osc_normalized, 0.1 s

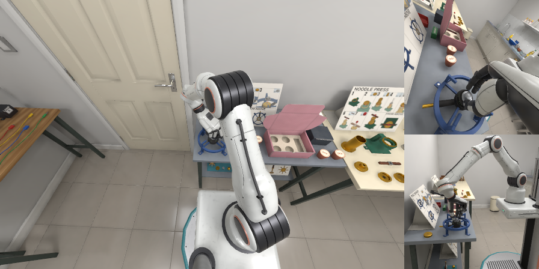R 539 115 105, -2 -5 -100, -56 -83 5, 29, tips 22 41 176, 34 91 178, 9 91 178, -14 57 89, -31 56 81. Base. Camera 15 161 829, 58 3 -81, 5 -100 0

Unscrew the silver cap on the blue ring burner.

[-0.003, -0.001, -0.002, -0.002, -0.001, -0.315, 0.67, 0.000, 0.013, 0.000, 0.000, -0.015, 0.000, 0.000, -0.015, -0.003, -0.003, 0.001, 0.013, 0.000, -0.003, 0.009, 0.000, 0.000, 0.000]
